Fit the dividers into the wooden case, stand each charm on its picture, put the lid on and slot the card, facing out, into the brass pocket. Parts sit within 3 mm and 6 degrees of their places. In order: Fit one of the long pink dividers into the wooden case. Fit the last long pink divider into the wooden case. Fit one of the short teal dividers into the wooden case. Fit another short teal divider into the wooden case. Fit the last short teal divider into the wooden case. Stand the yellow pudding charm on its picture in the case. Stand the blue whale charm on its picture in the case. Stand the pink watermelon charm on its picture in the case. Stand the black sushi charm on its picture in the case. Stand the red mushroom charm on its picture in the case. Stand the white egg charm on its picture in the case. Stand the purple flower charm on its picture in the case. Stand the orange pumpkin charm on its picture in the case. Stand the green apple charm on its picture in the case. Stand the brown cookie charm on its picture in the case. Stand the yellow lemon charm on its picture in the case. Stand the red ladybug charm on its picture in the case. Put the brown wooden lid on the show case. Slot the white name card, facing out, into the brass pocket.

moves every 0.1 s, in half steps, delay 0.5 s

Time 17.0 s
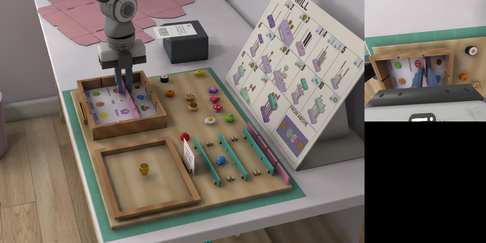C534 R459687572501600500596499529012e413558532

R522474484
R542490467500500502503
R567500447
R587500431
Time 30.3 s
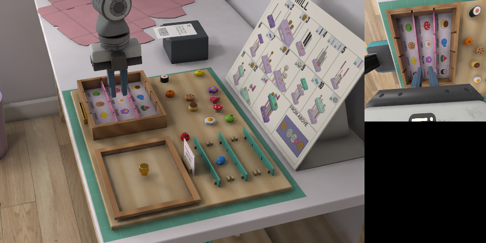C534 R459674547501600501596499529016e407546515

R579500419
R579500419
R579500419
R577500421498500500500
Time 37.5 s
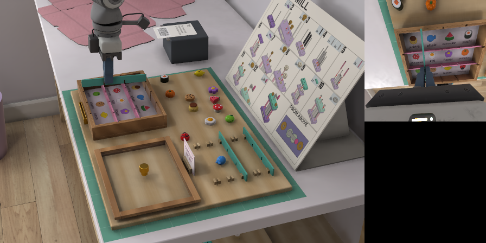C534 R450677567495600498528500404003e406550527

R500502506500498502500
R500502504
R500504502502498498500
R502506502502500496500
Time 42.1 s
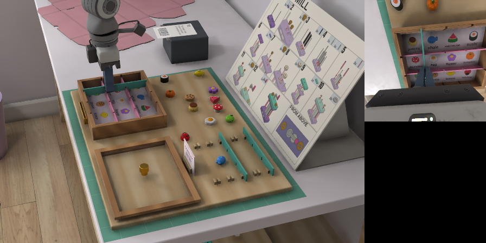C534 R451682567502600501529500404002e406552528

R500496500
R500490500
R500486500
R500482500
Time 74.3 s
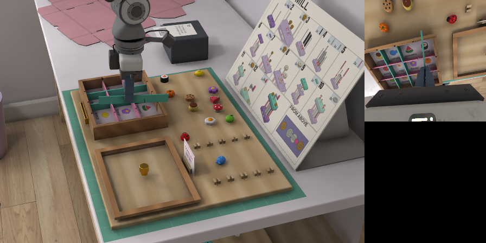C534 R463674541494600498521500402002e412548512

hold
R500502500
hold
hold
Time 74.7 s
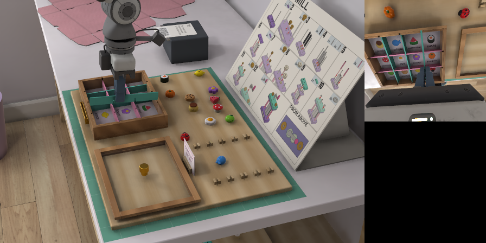C534 R459676542493600498528500404002e410547514

hold
R500502500500500500504
R498506500500500498500
R498510502
R498506502
R498504504
hold
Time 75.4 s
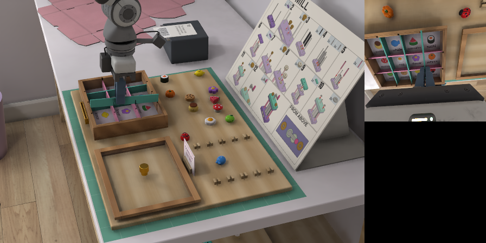C534 R460677542493600498528500404002e411548514

R498502504500498502500
R500502504
R500504506
R500504504502498498500
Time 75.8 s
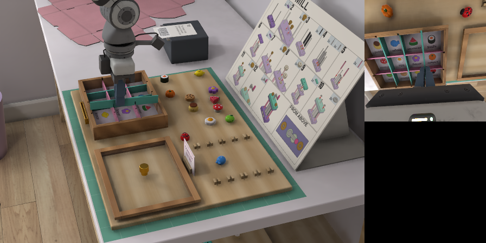C534 R459678542494600498528499404003e411548515

R500504502502498498500
R502504500502500496500
R504506500502502494500
R502504498502502494500
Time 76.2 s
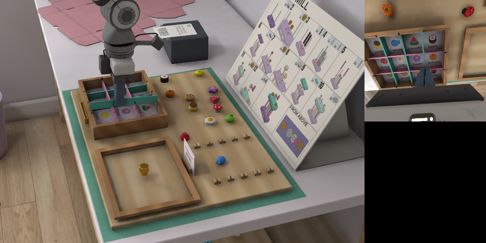C534 R459678543494600498528499404003e411549515

R502502498502500496500
R504504496500498496500
R504504496500496496500
R504504496500494496500
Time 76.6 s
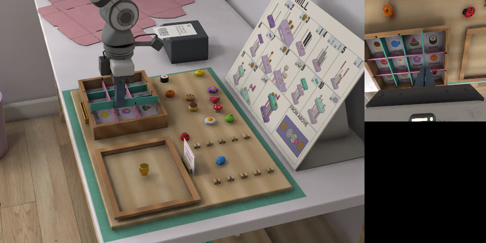C534 R459679543496600498528500404003e411549516

R504504494500494496500
hold
R502502498
R500502502500502498500
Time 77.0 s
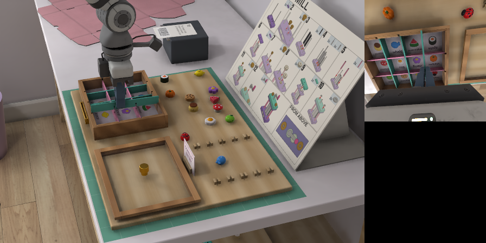C534 R460680543499600500527500404003e411548515

R500502504500504498500
R500502506500504500500
R500502506
R498504504
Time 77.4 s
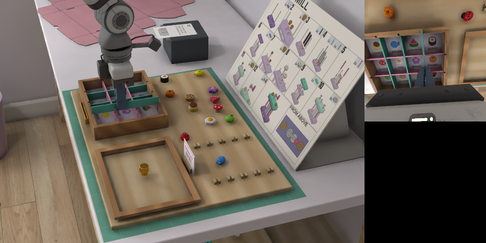C534 R460680543501600500530500405003e411548515

R498506500502500498500
hold
hold
R500500500
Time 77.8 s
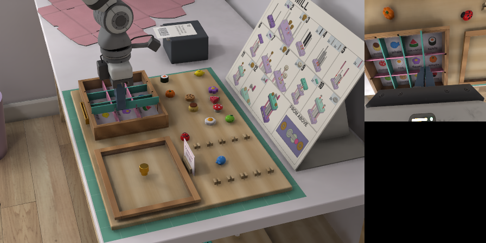C534 R460681543501600500529499404003e411548515

hold
R500500500500500500490
R500504500
R498508500
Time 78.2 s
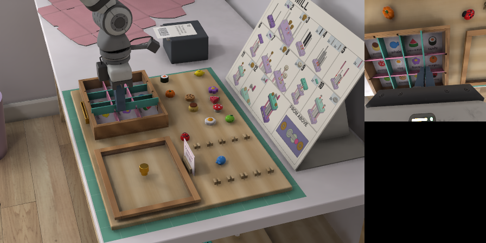C534 R460682543502600500529500404003e411549515

R498512500
R500512500
R500512500
R500510500
R500510500
R500512500
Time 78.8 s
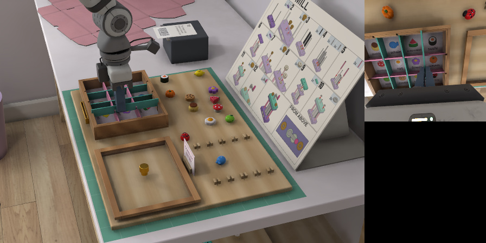C534 R460682543502600500529500404002e411549516

R500510500
hold
R500504500500500500510
hold
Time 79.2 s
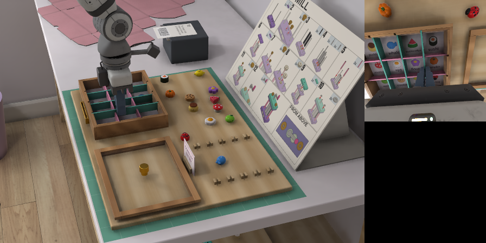C534 R460685543502600500529500404002e413550517

hold
hold
hold
hold
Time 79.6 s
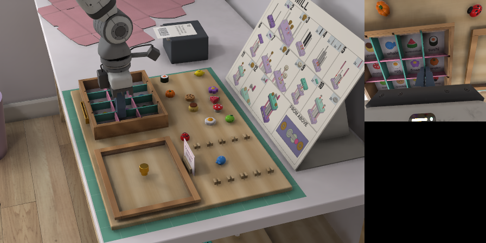C534 R460687543502600500529500404002e414551517

hold
hold
R500482500
R500466500
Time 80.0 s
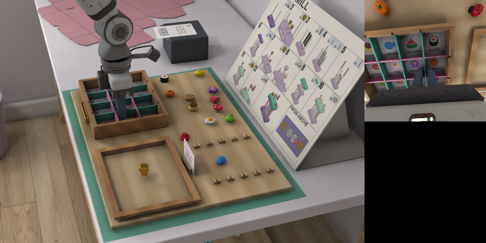C534 R460687543502600500529500404012e414551517

R500458500
R504460500
R524474506
R548490513500500500524
R578502521
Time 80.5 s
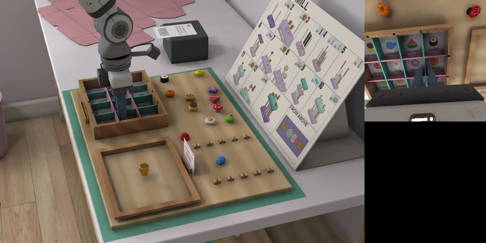C534 R460685543502600500529500404012e413551517

R600502525500500502500
R610500529
R612500531
R608502529500500500500
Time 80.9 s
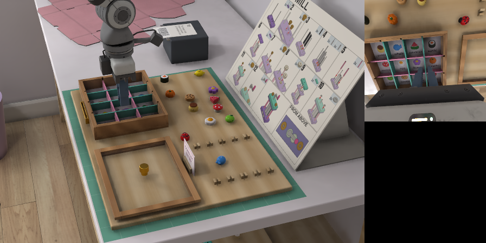C534 R462678544502600500529500404012e410548515

R598506525
R568516517500500500500
R538524510
R516520504
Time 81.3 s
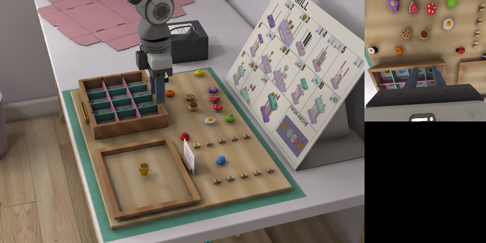C534 R482678549501600500529500404036e421557518

R504514500
R500506500
R500502500500500500500
hold
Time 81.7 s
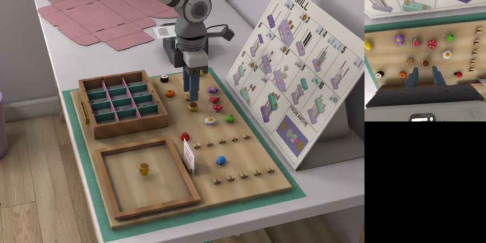C534 R502680555500600500529500404036e432570521

hold
hold
R498504498
R498512496
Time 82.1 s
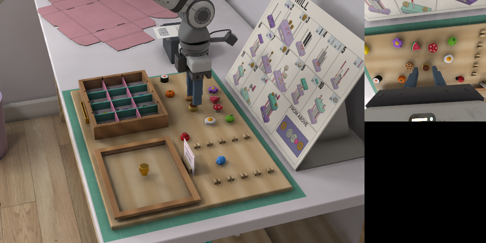C534 R504683555500600500529500404036e434573522

R498524496
R500532498
R500526500
R500512500
hold
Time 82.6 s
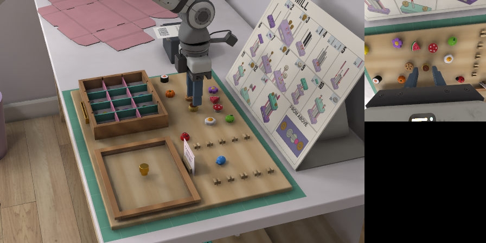C534 R504684555500600500529500404036e434573522

hold
R500500500500500500482
hold
hold
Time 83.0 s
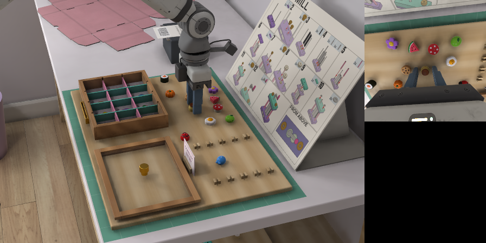C534 R504689555500600500529500404036e436576522

hold
hold
hold
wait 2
R498486500
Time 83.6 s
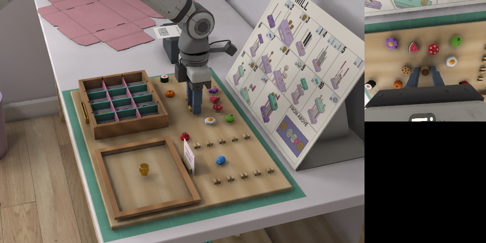C534 R504689554500600500529500404027e436576522

R494466502
R480446514
R460438527
R433456543
R415480555
R405496561
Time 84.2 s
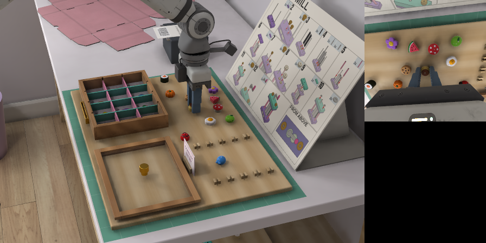C534 R504689554500600500529500404023e436576522

R405500563
R407500559
R417500553
R441504539
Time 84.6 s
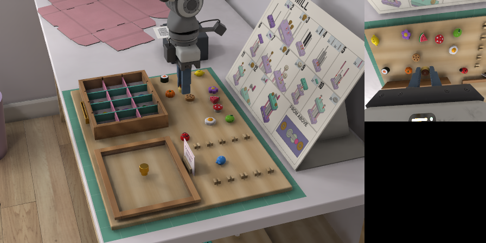C534 R495678560500600500529500404023e428567523

R466510522
R486514508
R496510502
R500506500
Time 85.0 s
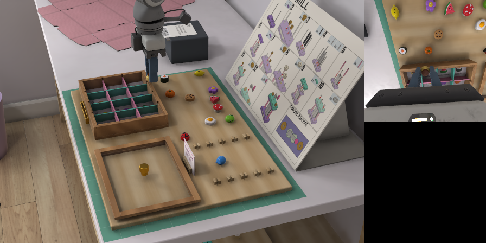C534 R475677573500600500529500404023e417560530

hold
hold
hold
R500514502
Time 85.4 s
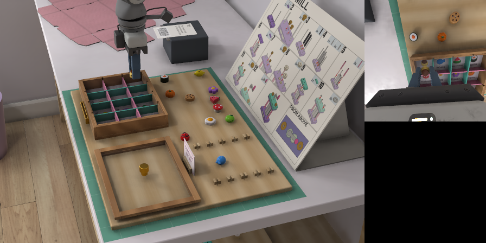C534 R466679578500600500529500404023e414559533

R500530502
R500534502
R500528500
R500518500
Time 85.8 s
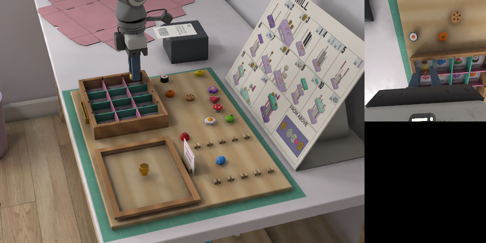C534 R466680579500600500529500404023e414560533

R500510500
hold
hold
R500502500500500500510
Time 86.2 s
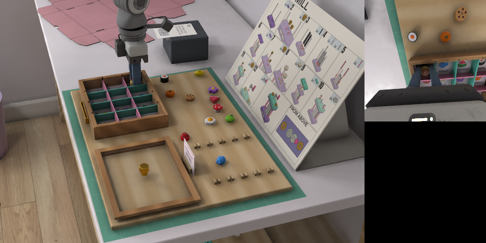C534 R466686579500600500529500404023e416562535

R500502500500500500503
hold
hold
hold
hold
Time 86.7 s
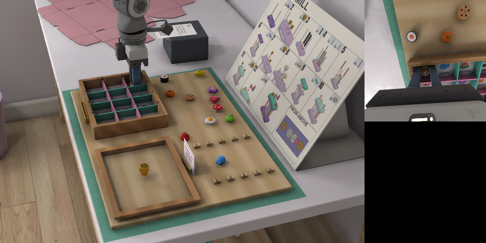C534 R466688579500600500529500404023e417564536

hold
R500484500
R500466500
R500454498
R502454494500498500500
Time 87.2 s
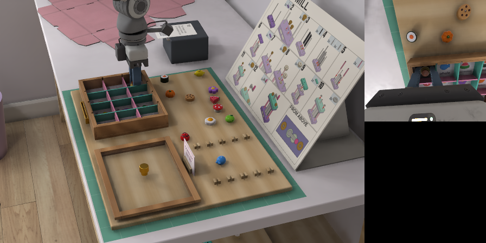C534 R466688579500600500529500404026e417564536

R514470476500492500500
R531488454500488500506
R549500427500480500500
R561500405500474500500
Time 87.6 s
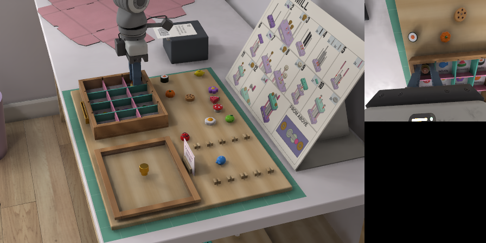C534 R466683579500600500529500404026e415562535

R567500391500472500500
R569500389500470500500
R571500391500470500500
R571500391500470500500
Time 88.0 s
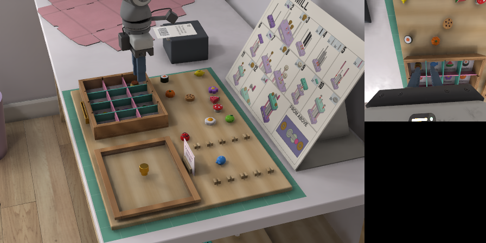C534 R471678572500600500535500406030e415559530

R571500389500470500500
R571500389498470500500
R571500389498470498500
R569500391500470498500
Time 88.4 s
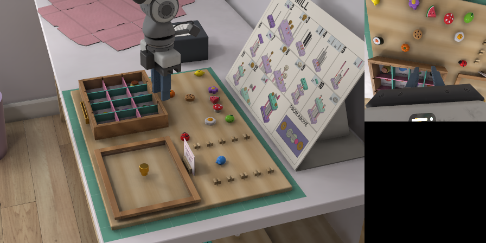C534 R486678549500600501555501416032e422559519

R565500397500472500500
R559504407500476500500
R543514435500482500500
R524522462500490498500
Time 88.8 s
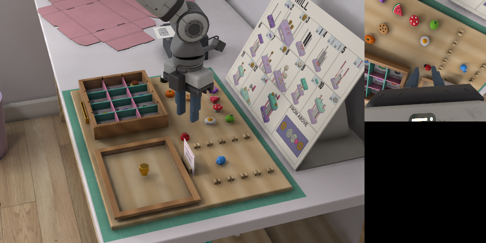C534 R501678525500600500572500431032e430562507

R510520486498496498500
R502512496
R500506500500500500500
hold
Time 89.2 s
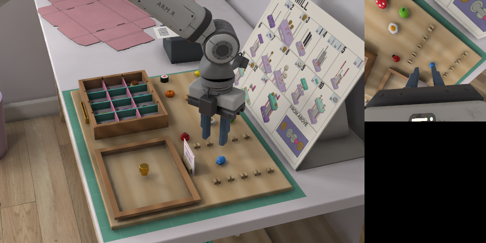C534 R514679506499600500583501445032e438568496

R500500500
hold
hold
R500512500500496500500
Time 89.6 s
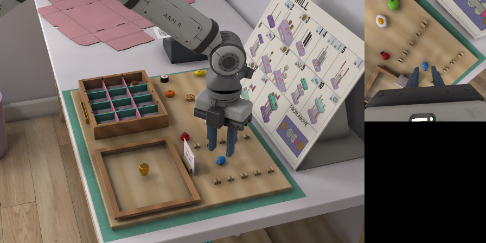C534 R517683501500600500586500449032e441572493

R500524498500492500500
R500528498500492500500
R500524498
R500516500
R500508500
hold
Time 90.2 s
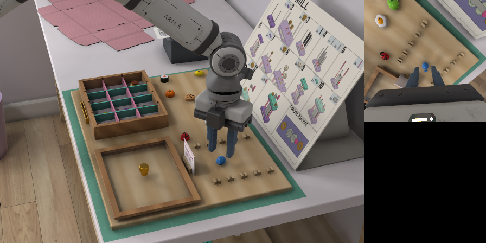C534 R517684501500600500586500450032e441573493

hold
R500500500500500500482
hold
hold
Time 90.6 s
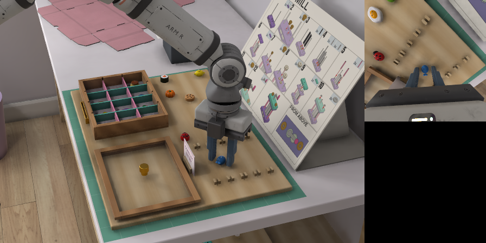C534 R517689500500600500588500453032e443576493

R500500500
hold
hold
hold
hold
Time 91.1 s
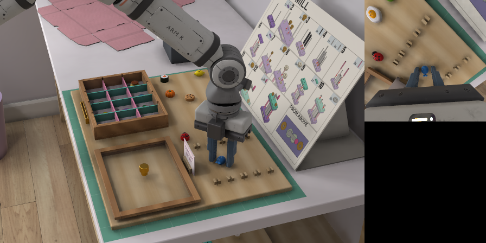C534 R518689500500600500588500453026e443576493

R498484502
R496466506
R486446520500494500500
R474438538500486500500
R455456561500478500500
R441482581500472500500
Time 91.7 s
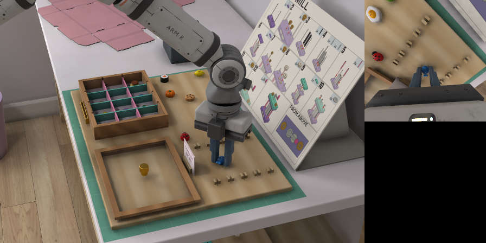C534 R518689500500600500588500453019e443576493

R435496591500470500500
R433498593500468500500
R433500593500468502500
R433500593500468502500
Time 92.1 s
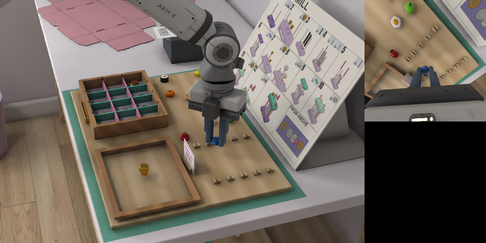C534 R513678506500600500591500459019e438569495

R435500593502468500500
R433498593502468500500
R433498593500468500500
R433500593500468502500
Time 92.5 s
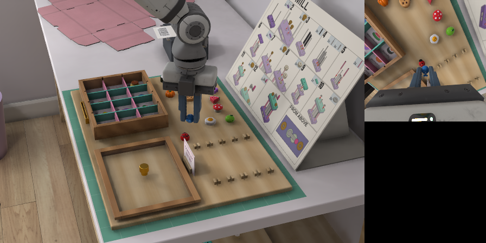C534 R499677526501600500598499481019e430561505

R437500587502470502500
R443502577502474500500
R459506555500482500500
R478512532500490500500
